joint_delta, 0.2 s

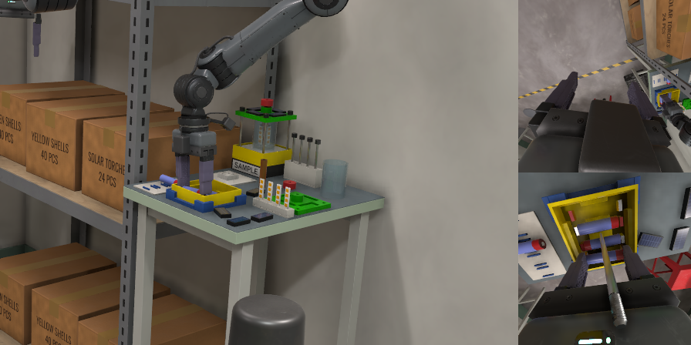R joints 13 22 -78 72 -36 -51 -14, 182 -112 820, -9 -5 -99, -85 -51 10, 64. L joints -3 -9 18 107 -34 -103 15, 392 279 1072, 0 0 -100, 0 -100 0, 94. Torso joints 736. Base. Camera -1610 219 1339, 94 -25 -25, -24 -97 8

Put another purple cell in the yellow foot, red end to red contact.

R502517466517563516482491 B500500500
